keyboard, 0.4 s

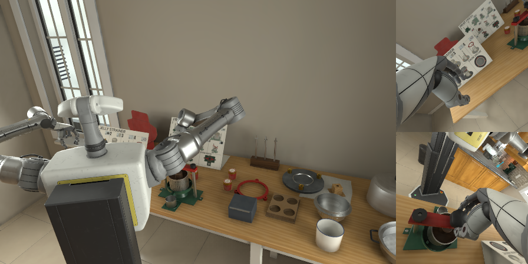R -164 758 1289, 1 100 0, -73 1 -69, 44, tips 14 20 134, 26 81 136, 6 80 135, -11 46 60. L -731 652 1323, 0 100 0, -55 0 -84, 42, tips 14 -22 134, 25 -80 135, 7 -80 135, -11 -43 71. Base. Camera 995, -3 43 90, 100 6 0

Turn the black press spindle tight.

R> f1 s1 e49 x15 thumb 1 5 -2 index 1 -1 0 middle 0 -1 0 L> d1 x1
